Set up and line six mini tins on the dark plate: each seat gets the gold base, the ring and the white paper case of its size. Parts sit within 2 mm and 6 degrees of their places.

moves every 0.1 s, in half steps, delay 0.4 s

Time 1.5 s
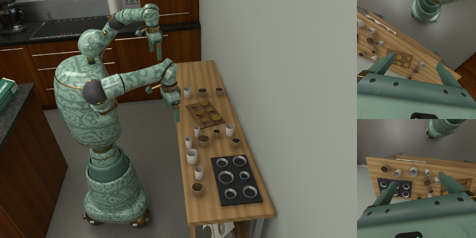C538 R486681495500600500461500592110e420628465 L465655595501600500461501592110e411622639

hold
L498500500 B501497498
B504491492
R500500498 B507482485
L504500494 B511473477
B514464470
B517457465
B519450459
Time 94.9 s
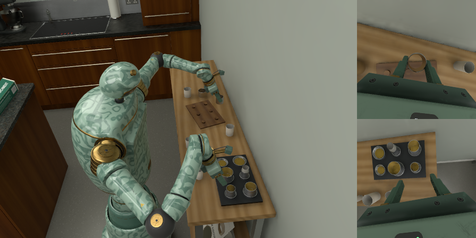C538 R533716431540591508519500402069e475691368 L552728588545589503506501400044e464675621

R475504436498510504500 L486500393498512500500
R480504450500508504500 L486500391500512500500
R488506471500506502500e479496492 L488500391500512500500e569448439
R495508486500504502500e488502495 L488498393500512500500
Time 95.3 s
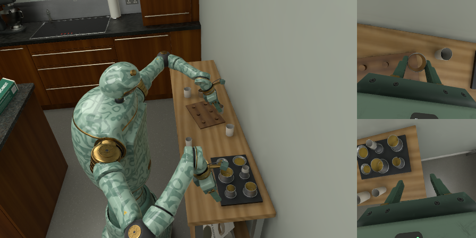C538 R526716413538592504510500401069e460688358 L550728564546589499498501400044e475672616

R498506494 L488496395500512500500
L486498393498512502500
L486500395498510500500
L488500393500510500500
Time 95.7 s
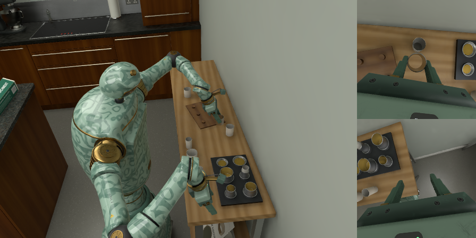C538 R521718402536593502504500400069e451687354 L547729540546589495489500401044e490666606

L488498391500510500500
L488498395498508500500e539492411
R498498500 L489498407498508498500
L490498421498508498500
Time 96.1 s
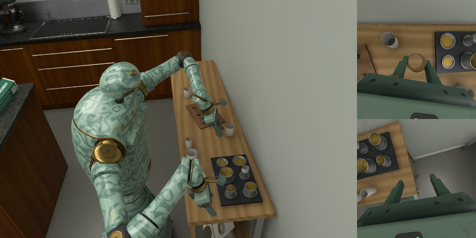C538 R521719401535594501503500400069e450687354 L544728516544589492481500402044e503662589

L492498443498506500500
L494498467
L497498486
hold
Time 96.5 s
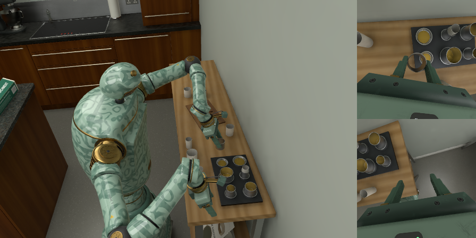C538 R521719401535594501503500400069e450687353 L541728493544589489474501403044e512661569

hold
hold
L508514499
L514528497
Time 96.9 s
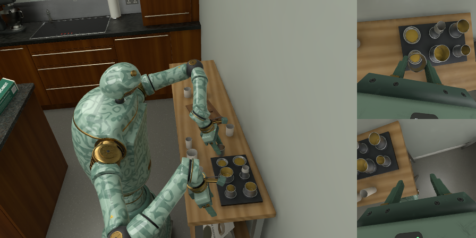C538 R521718401535594501503500400069e450687353 L540728484544589487472500404044e514661561

L514542497
L510550497
L506546498
L500538500
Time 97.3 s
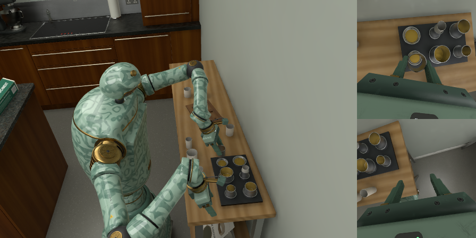C538 R521718401535593501503500400069e450687353 L541730484543589487472500404044e514662561

L498528500
L498518500
hold
hold
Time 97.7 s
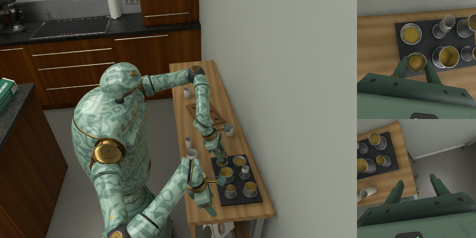C538 R521718401535594501503500400069e450687353 L543741483543589487472500404044e516669559

hold
R498500500500500500481 L500500502500500500527
hold
L498498500
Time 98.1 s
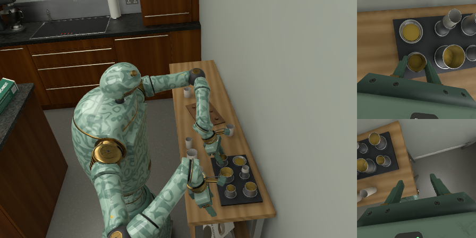C538 R521718401535594501503500400069e450687353 L543744483544589487472500404044e516672559

R500498502 L498498500
R499498508 L498490500
R497500516500496500500 L500476500
R494502534500492498500 L500452506
R490504555500490500500 L499426518502496500500
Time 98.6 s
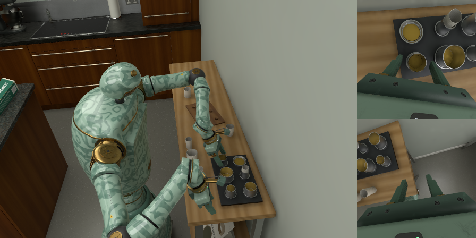C538 R521719401535594501503500400050e450687353 L543744483544589487472500404071e516672559

R487504573500490500500 L497424542502494500500e481442539
R486504581500488500500 L495446572500492502500
R484504587500488500500 L493470596500490502500
R486506587500488500500 L492490604500490502500
